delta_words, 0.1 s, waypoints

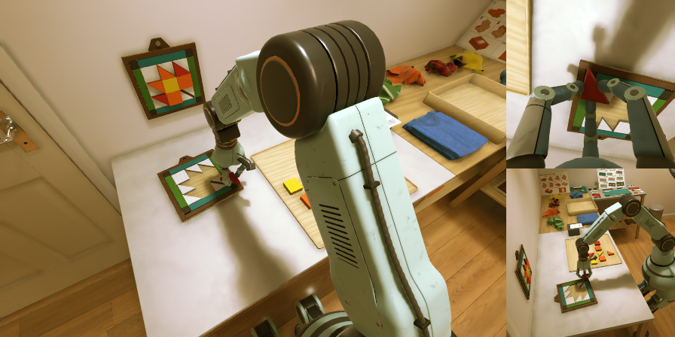R -71 595 467, 1 100 1, -95 1 -31, 23, tips 0 -18 145, 17 10 146, -17 10 145. Base. Camera 664, 0 77 64, 100 0 0

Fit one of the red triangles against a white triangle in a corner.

R left 109 down 5 near 27 tipnear 1 cw 4 close 15t500521488i472484481m526487483 B501500500
